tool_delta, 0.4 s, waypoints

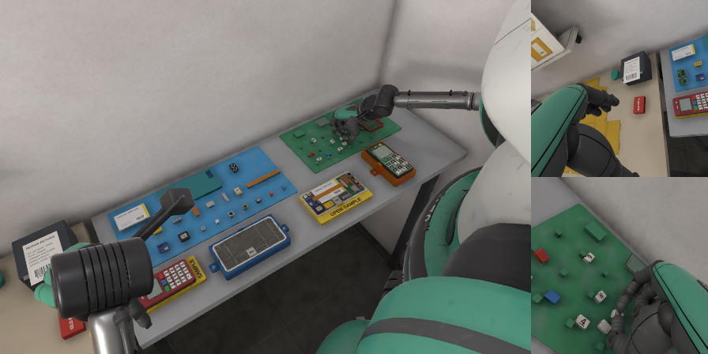R 205 804 851, 0 100 1, -63 -1 77, 0, tips 17 35 107, 19 55 108, 7 44 68, -10 40 60, -21 40 54. L -218 472 211, 0 100 0, 83 0 -56, 96, tips 15 12 123, 21 -106 124, 4 -106 125, -12 -107 122, -28 -104 102. Base. Camera 812, -3 75 66, 100 3 0

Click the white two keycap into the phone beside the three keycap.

R500489478501500480500t500505498i501495498m500500496r500501497l500501498 L500500500 B500500500
